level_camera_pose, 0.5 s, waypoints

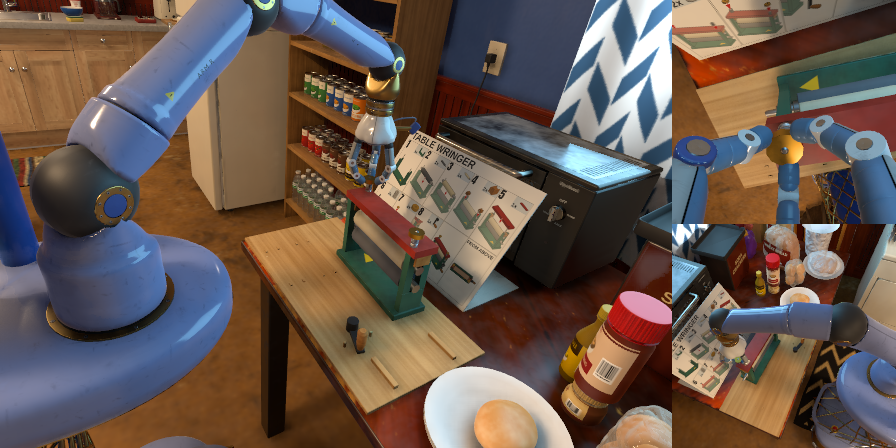R 113 387 867, 0 100 1, -25 1 -97, 24, tips 0 -19 146, 20 3 145, -15 14 146. Base. Camera 606, 5 51 86, 100 -9 0
R528597467500600501475501403024t500500500i500500500m500500500 B500500500

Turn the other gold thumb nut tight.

R527590462503600498495499400032t500494499i503506500m495501500
